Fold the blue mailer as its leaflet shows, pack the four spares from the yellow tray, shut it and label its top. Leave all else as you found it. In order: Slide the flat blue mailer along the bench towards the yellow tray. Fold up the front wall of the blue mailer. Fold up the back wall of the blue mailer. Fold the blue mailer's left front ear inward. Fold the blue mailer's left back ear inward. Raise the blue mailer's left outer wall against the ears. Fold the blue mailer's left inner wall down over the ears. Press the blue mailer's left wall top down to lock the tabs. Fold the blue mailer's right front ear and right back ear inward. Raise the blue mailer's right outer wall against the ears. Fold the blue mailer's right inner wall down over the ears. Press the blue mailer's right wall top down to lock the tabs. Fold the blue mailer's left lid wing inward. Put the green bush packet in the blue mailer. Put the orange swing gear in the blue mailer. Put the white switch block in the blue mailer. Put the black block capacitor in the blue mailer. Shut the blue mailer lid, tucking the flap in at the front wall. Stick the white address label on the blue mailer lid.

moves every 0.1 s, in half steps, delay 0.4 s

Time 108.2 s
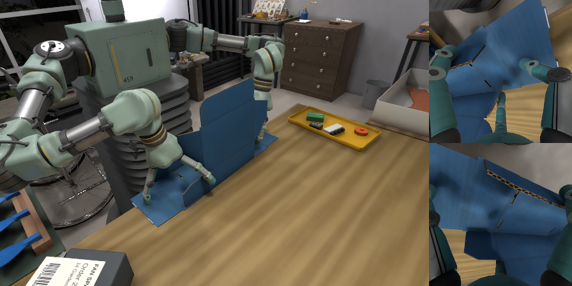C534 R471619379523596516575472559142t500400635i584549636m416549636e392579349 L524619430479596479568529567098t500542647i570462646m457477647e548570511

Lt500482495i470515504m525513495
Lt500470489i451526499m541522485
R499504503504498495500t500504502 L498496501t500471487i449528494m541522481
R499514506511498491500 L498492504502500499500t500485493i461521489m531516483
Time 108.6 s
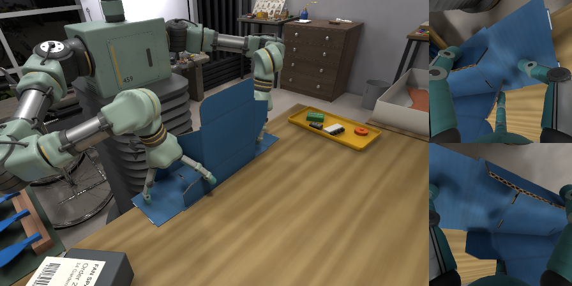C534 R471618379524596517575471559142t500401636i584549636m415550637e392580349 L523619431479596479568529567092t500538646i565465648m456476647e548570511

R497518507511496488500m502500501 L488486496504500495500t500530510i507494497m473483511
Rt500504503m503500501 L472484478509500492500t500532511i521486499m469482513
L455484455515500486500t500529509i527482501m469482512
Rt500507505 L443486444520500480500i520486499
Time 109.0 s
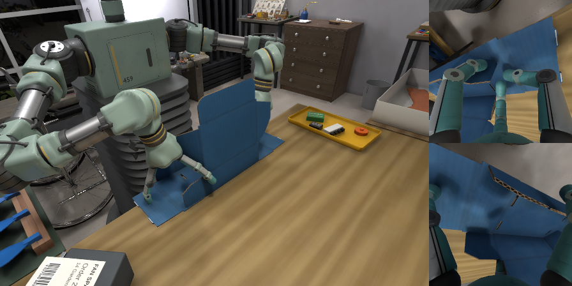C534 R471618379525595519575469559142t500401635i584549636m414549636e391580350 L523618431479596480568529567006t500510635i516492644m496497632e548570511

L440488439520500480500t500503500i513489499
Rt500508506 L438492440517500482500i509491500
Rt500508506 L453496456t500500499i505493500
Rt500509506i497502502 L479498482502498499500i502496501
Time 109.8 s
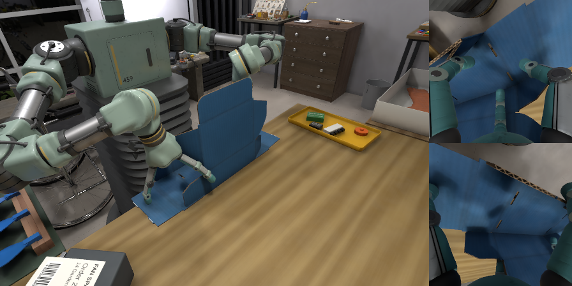C534 R470618380524595518574470560142t500400636i586548635m417549637e391580350 L511615419493599493571510570077t500543646i546472645m463478647e545564486

Rm500499500 L539496577473490524500i496504501
Rt500510506i496500502 L509490577463482531500i496504500
Rt500511506 L482486576454476536500i497503500
Ri497499502 L464484575449472539500
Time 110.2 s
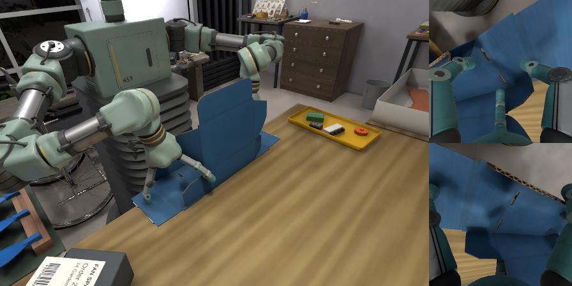C534 R470618380524595518574470560142t500401636i585550636m416550637e391580350 L518616426485598486569520569074t500543646i542474646m463478647e548567501

Rt500512507 L457486570447470540500
L453490560445470540500
Ri498499501m501500500 L451494550445470537500
Rt500513507 L451500538445472533500
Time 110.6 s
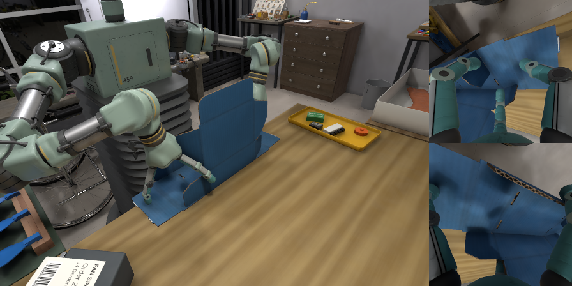C534 R470618380524595518574470560142t500401635i584549637m415549636e391580350 L517614440469586458552552568070t500543646i538478647m463478647e546575528

L461500527455478526500
Ri499500501 L476500515470486516500
Rt500514508
hold
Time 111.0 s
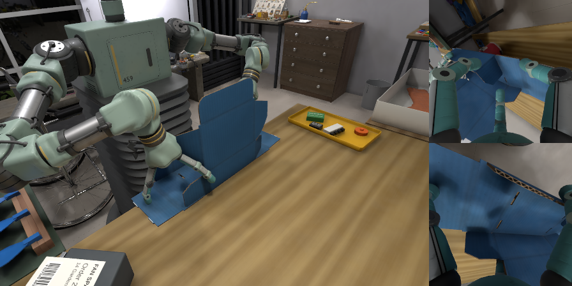C534 R470618380524595518574470560142t500401636i583549637m416548637e391580350 L509613447463562430529579555070t500543646i538478647m463478647e536576556

Rt500514508
hold
Rt500515507i498499501 L501498497503502498500
Rt500515508m500500501 L515498490517508489500e519506467
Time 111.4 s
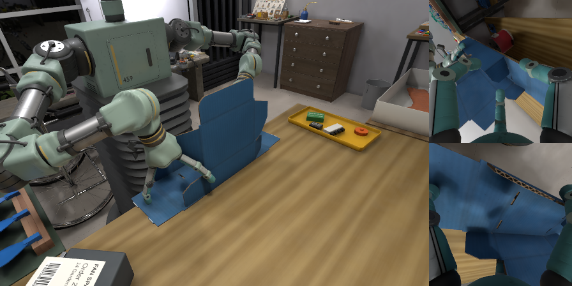C534 R470618380524595518574470560142t500401636i584549637m416549636e391580350 L507612448464553423522585548070t500543646i538478647m463478647e532574563

L536498482534518479500
L558496473549526469500
L571498467556530465500
Rt500516508i499499501 L581504463558532461500
L589512461557532459500
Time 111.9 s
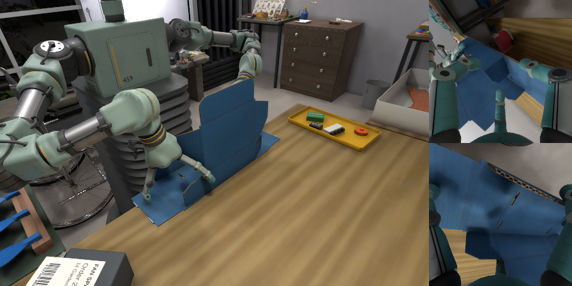C534 R470618380524595518574470560142t500401636i584549637m415549636e391580350 L508613448463557426526582551070t500543646i538478647m463478647e534575559

L589516453554532461500
L581518444545528467500
R500518504511500488500t500516508 L549512436530518476500
Rt500517508 L515506434
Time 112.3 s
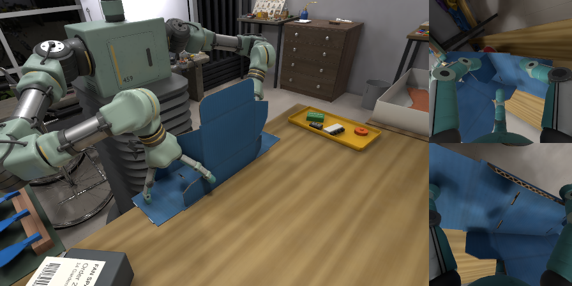C534 R470618379524595518574470560142t500401636i584549637m415549637e391580349 L520614443467581452549558565070t500543646i538478647m463478647e543576537

L479502440507504493500
L456500450504502495500
L442498464506500494500
Rm502499501 L434494473506500491500
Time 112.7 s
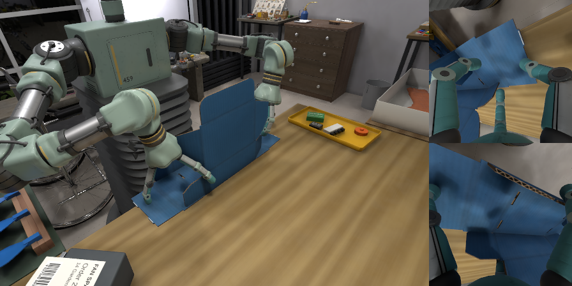C534 R470618379524595518574470560142t500402636i585549636m415549637e391580349 L532617435477594477567533567070t500543646i538478647m463478647e548571516

L428490472511500488500
Rt500517508m502499500 L427488463515500483500
Ri498500502 L429488451519500481500m500497500
L434490445519500481500m499496500
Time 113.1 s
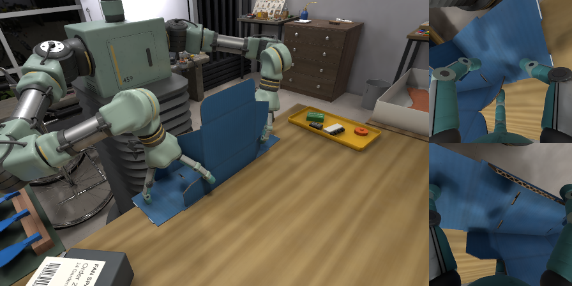C534 R470618379524595518575470560142t500402636i585549636m415549637e391580349 L525617427480596481568528568070t500543646i538478647m463480647e548571507

Ri497500502m500501500 L445494450513502487500m500495500
L464496466m499495500
Rm500502500 L501500502499500503500
Ri496498502 L534500535492500510500i501499500m498498500
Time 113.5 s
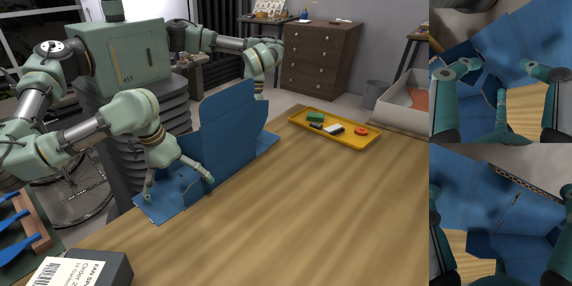C534 R470618379524595518575470559142t500403637i586549636m416547637e391580349 L514616421490599489570515570068t500543646i537480647m464481646e546568492

L560500561485500514500m497499500
Rm501500501 L565500573480498517500
L539494580471490525500m498500500
L507490583460482535500m500501500
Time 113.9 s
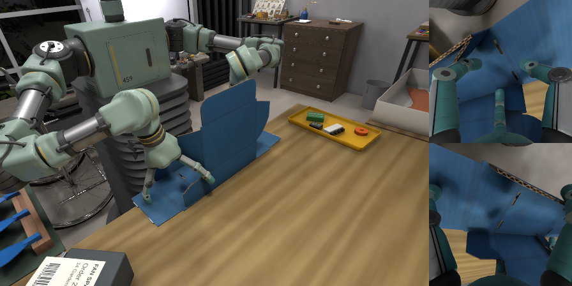C534 R470618379524595518575470560142t500403637i585550637m415549636e391580349 L511616418492599492571512570070t500543646i536479647m464477646e545567488

Ri498498501m502500501 L478486585450474541500m501502500e479558691
L464484582446470541500
Rt500516508i499498501m502499501 L454486574443468541500
L450490563440468540500
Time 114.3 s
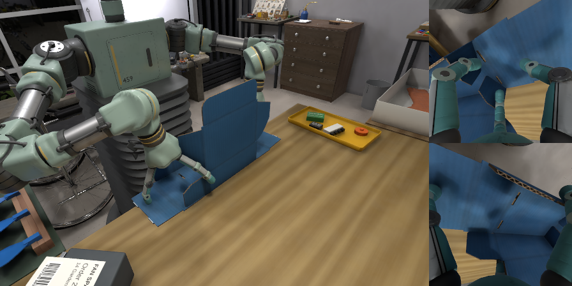C534 R470618379524595518575470560142t500403637i583549637m415549636e391580349 L519616429481596479567528569071t500543646i537478647m462476646e547573511

Ri500498501 L449498551441470537500
L454500539446472534500
Rm501500501 L467500523460480523500
L480500510
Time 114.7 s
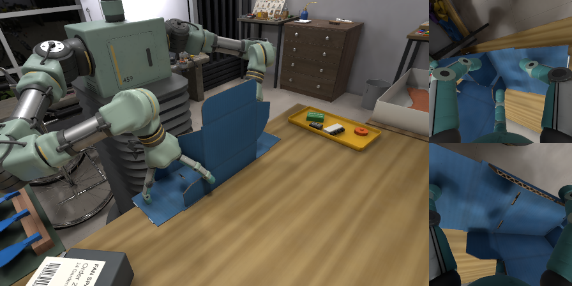C534 R470618379524595518575470560142t500402636i583549637m416549637e391580349 L512613442466576445542565563071t500543646i537478647m463478646e540580543

hold
hold
hold
Ri499499502
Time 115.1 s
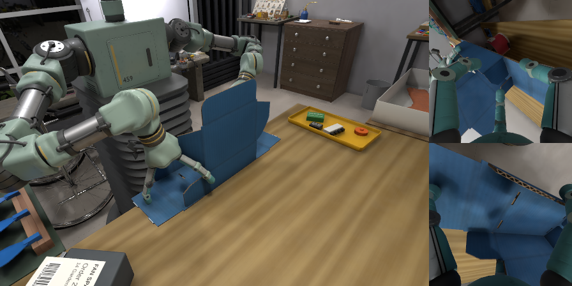C534 R470618379524595518574470560142t500402636i584548637m416548637e391580349 L507613446464555425524583550071t500543646i537478647m463478646e532579561

hold
hold
Rm502500501 L500498500
Ri497499502
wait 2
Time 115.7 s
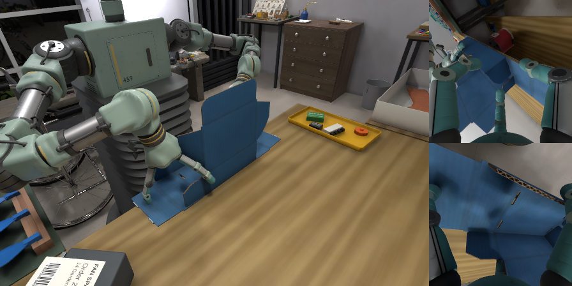C534 R470618379524595518575470560142t500402636i586549637m416549637e391580349 L506613446464553423523585548071t500543646i537478647m463478646e532579561

Ri496498502 L501530494
L503558486
Rt500517508 L517570470
Ri497498501 L529554456
Ri498498501 L539524449500500500500
L537494453
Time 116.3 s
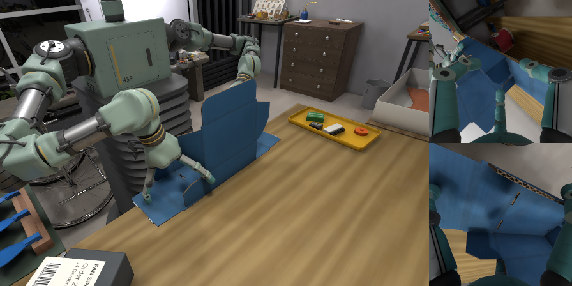C534 R470618379524595518574470560142t500402636i584549637m416549637e391580349 L507616446464553423523585548071t500543646i537478647m463478646e531581561

Rt500517509 L528464470
Ri499499501 L518440487500502500500
L516426499500510500500
Rm501500500 L520420502502520499500
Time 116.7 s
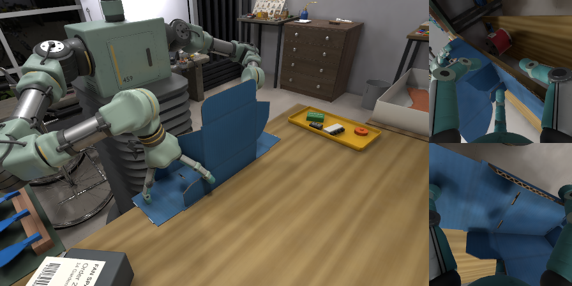C534 R470618379524595518575470560142t500402636i583548637m416549637e391580349 L512623439464553423523585548071t500543646i537478647m463478646e532589554

Rt500517508 L527420490503530498500
Ri499500501 L532420475505536497500
Rt500514506m503502501 L534424460506536494500t500498500
Rt500511505i499499501 L536428449506534494500
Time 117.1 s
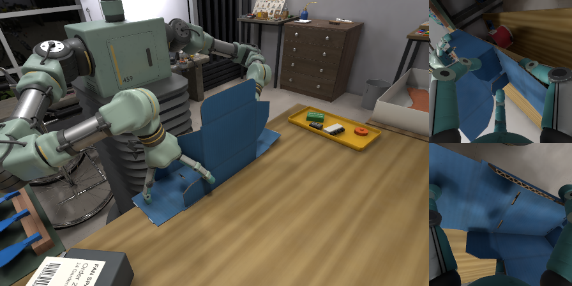C534 R470618379524595518575470559142t500403637i584548637m416548637e391580349 L515615437462553424524585547071t500544646i537478647m463478646e535586551

Rt500508504m507502504 L537436439504530495500
Rt500506503i499498501m509501505 L533444432502526499500t500495500
R499528517t500502501m512502506 L516446435496520505500t500494500
Rt500500501m515502508 L491448442489514509500t500492499
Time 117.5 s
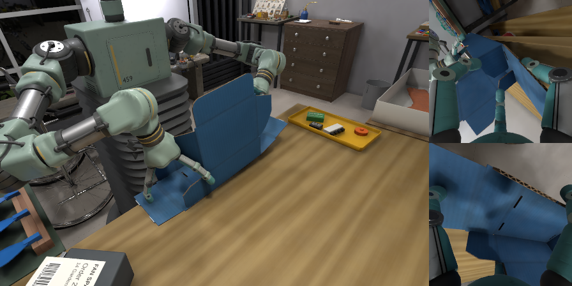C534 R470617378526595518576469557142t500410640i585550636m410547634e390580349 L519603434450556434534583545072t500546647i537478647m463478646e541583539

Rt500497500m518504509 L463450452484510512500t500491499
Rt500495499m518505509 L442456461482506513500t500490499
Rt500492497m521506509 L429466462484506512500t500488499
Rt500490496m522506510 L422476459488504510500
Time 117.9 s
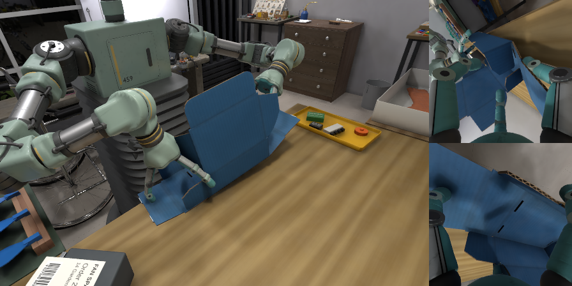C534 R471617378527594518578467554142t500413641i584548637m406544632e390580349 L523593423442555440538583540074t500548647i537478647m463478646e545581525

Rt500488495m524507510 L422494452493504504500t500486498
Rt500487494i499501501m522507508 L429512448500502500500
Rt500486493m522508508 L434530445502504496500t500484498
Rt500491495i498502501m522510507 L449532449500502496500t500480498
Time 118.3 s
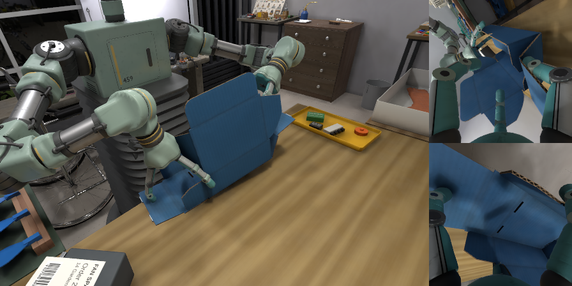C534 R471617378528594518577467554142t500413642i584548637m408544633e390580350 L515588419438548437533588534073t500548647i537478647m463478646e544585520

Rm522513507 L489512486496502498500t500474499
Rt500503502i497502501m522515506 L528488525t500471498
Rt500506504m522516505 L563482562t500469498
Rt500507505i497501501m523516506 L590488585t500473496
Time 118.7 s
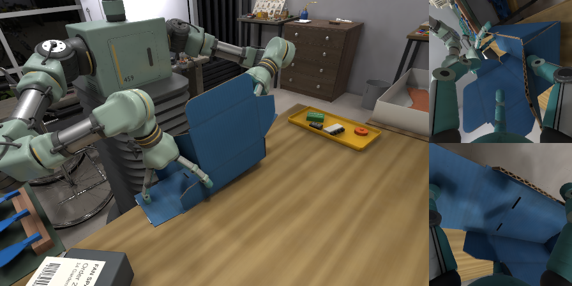C534 R470617377530594518578465552142t500395632i586548637m412540636e387582350 L507591414439553441536585539079t500556646i537478647m463478646e544584514

Rt500506504m522515505 L606502601t500480496
Rt500508506m518511503 L607512605t500489497
Rt500511507m511506501 L596518596t500499499
Rt500514509i497499502m507503501 L579516580t500505501
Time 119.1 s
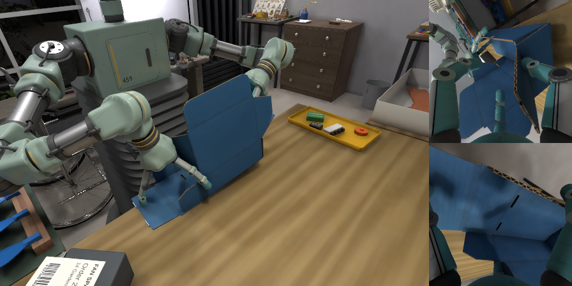C534 R470617377530594519577465553142t500396633i585550636m416548637e388582350 L512590419439553441537585538067t500538647i537478647m463478646e544582522

Rt500516510m503499501 L549510552t500513503
Rt500518511i495498503m499498501 L524504527t500515503
Rt500520511m497496500 Lt500513502
Rt500521512m496496500
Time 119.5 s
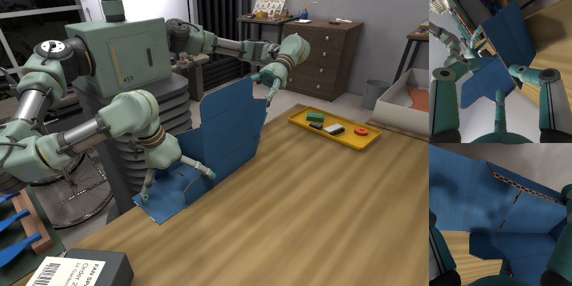C534 R470619380525595519575469558142t500393631i586550635m431562639e390581350 L531592437439550439536587535059t500526644i537478647m463478646e543579536

Rt500523513m496496500 Lt500504500
Rt500524513m495496500
Rt500525513i497497502m495496499
Rt500526513m496496499
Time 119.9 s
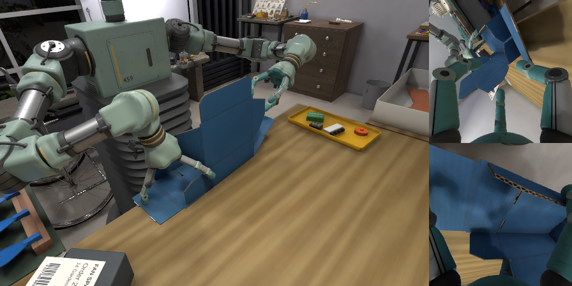C534 R470619380524595518575469558142t500395631i584550636m426559638e390581350 L534593440438550439536587535069t500541646i537478647m463478646e542578539

Rt500527513m496496500
Rt500528513i499498501m497496500
Ri500499501m498496500
Rt500524510m499495501
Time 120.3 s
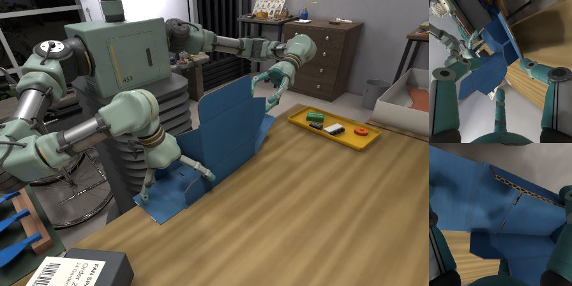C534 R470619380524595518575470559142t500397633i582549637m420555637e391580350 L534593440438550439536587535070t500543646i537478647m463478646e542578539

Ri501499501m499495501
Rt500516507m499495501
Rt500513506i500499500
Rt500510505
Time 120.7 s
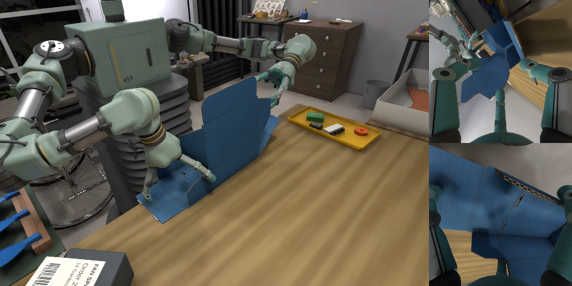C534 R470618380524596517575471559142t500407639i583548637m416551636e391580349 L534593440439550439536587535070t500543646i537478647m463478646e542578539

R501522502511500488500t500508504i499500500 L506502501502502499500
R503522501511504488500t500506504m502499501 L526512514506504494500
R503522498511508488500t500504503 L548530527511504488500
R503522498t500502503m503500502 L562554534515506483500
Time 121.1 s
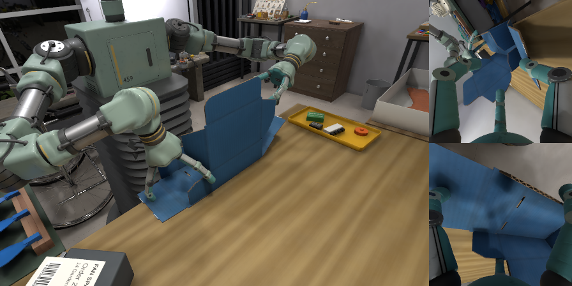C534 R470618380524596517575471560142t500412641i584548637m414547636e391579349 L534593440438550439536587535070t500543646i537478647m463478646e543578538

Rt500501502i500501500 L558578527517504482500
Rt500500501 L528598503516504485500
Rt500499500 L492594477
R497524499t500498499m501500500 L455560448502502499500
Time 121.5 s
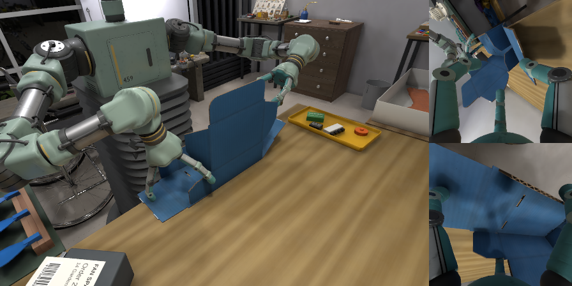C534 R471617379524596517577470557142t500410641i584548637m415547637e392580350 L542599445440557444542582539070t500543646i537478647m463478646e543576538

Rt500496498i498501500m501501500 L434516433494500506500
Rt500495498 L423484423489500509500
Rt500494497 L420468423487498513500
Rt500493497 L420466423485500514500
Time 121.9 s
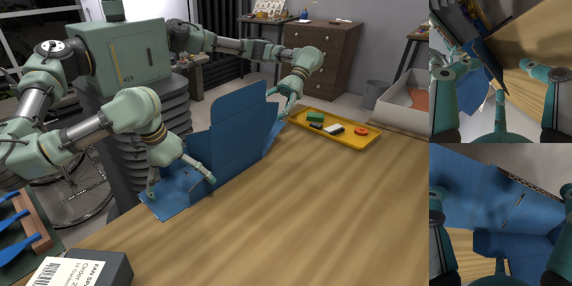C534 R471617379525595517577470557142t500409640i585548636m416547637e392580350 L541612441442562447546578542070t500543646i537478647m463478646e543580535

Rt500492496i499502501m501501500 L424466425488500515500
Rt500491496 L431470432492500510500
Rt500492495m501502500 L439474441498500504500
Rt500492496i498501501 L448480452506500491500
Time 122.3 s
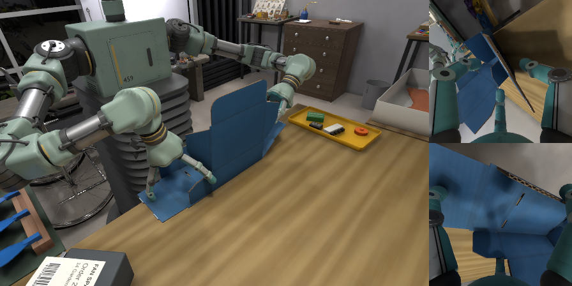C534 R472617379525595517577470557142t500408640i584548636m416548637e392580350 L530609431439555444541583537070t500543646i537478647m463478646e543585529

Rt500493496i497501501 L457488461519500478500
Rm502502501 L465496468532500465500
L471502473542500454500
Ri497501501 L476508477546500450500t500500501
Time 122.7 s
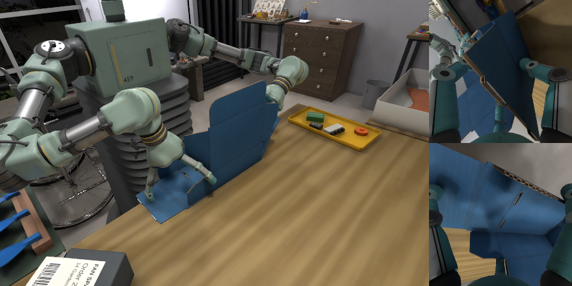C534 R472618379526595517577469556142t500403637i586549636m415548636e391580350 L519604420437554443540584536070t500543646i537478647m463478646e543588521

Rt500497498 L478510481550500447500
Rm503500501 L482512483548498448500
L485512484542498454500
Rt500498499 L491508489527500468500t500499500
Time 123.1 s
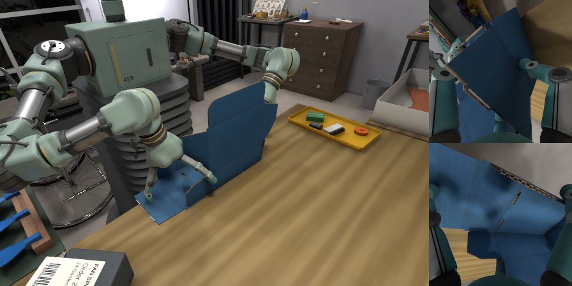C534 R472618379526595518576469556142t500401636i584549637m415549636e391580350 L515606417453578458558563552070t500543647i537478647m463478646e546579510

hold
Rm502500501
Rt500499499
Rt500499500
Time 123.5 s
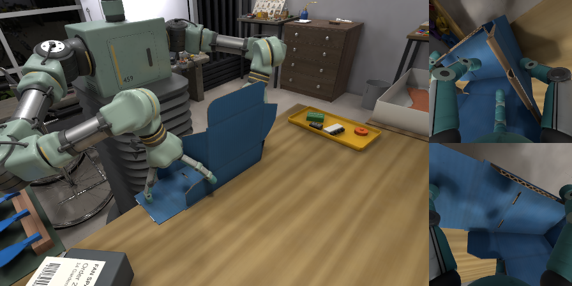C534 R472618379526595518576469556142t500401636i584549637m416549636e391580350 L514608415473593475569537563070t500543647i537478647m463478646e547567496

L496498498t500500499
Rt500500501
Rm502500502
Rt500501501i499500501 L496498498
Ri499500500
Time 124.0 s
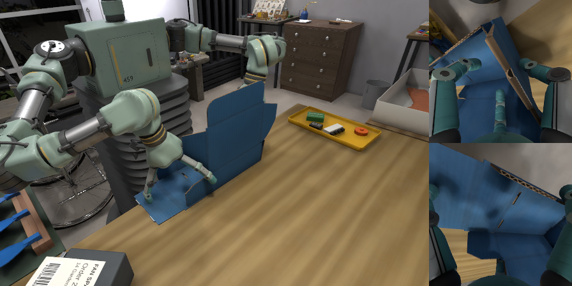C534 R471618379526595518576469557142t500401636i584549637m415549636e391581350 L514608415475594477570534563070t500543646i537478647m463478646e547566495

L496498498
Rt500501501 L496498498
Rt500502501
Rm503499501
Rt500502502 Lt500500501
Rt500503502m503498501 L507494507492500510500
Rt500503503 L520488520479500523500
L536484534467500537500
Ri500500501 L546480542458500546500t500499500
